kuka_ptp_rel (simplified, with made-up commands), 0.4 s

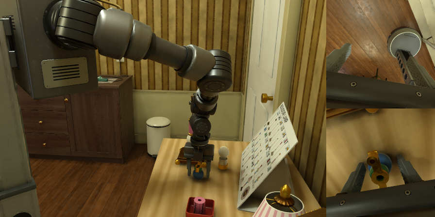R joints 71 18 -121 73 -50 -8 -72, 506 -201 781, 0 0 -100, 64 -77 0, 62. L joints 1 133 2 127 -63 35 136, 333 477 1273, 0 0 -100, 0 -100 0, 110. Torso joints 870. Base. Camera -174 -912 1364, 56 77 -31, 81 -59 -1

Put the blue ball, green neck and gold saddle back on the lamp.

R: PTP_REL {A1 -0.09, A2 -0.12, A3 -0.03, A4 -0.26, A5 0.05, A6 0.13, A7 -0.11}
R: GRIP(40.1)
L: PTP_REL {A1 -0.05, A2 0.02, A3 0.04, A4 -0.02, A5 0.01, A6 0.01, A7 0.01}
